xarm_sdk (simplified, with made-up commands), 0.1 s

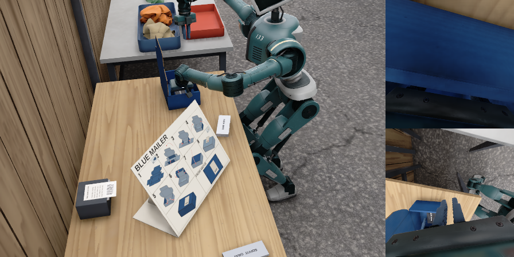R 418 -280 192, 0 15 -99, -94 -33 -5, 14. L 512 10 20, 3 -50 -86, 100 4 1, 74. Base. Camera 698 1654 1086, -11 -78 -62, -98 18 -5
right.set_servo_cartesian([418.0, -280.1, 191.8, -176.9, 7.9, -70.0])
right.set_gripper_position(105)
left.set_servo_cartesian([511.5, 9.9, 20.2, 179.5, 30.1, 91.9])
left.set_gripper_position(575)
base.move(0.0, 0.0, 0.0)

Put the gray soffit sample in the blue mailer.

left.set_servo_cartesian([510.0, 9.8, 31.8, 179.5, 30.1, 91.9])
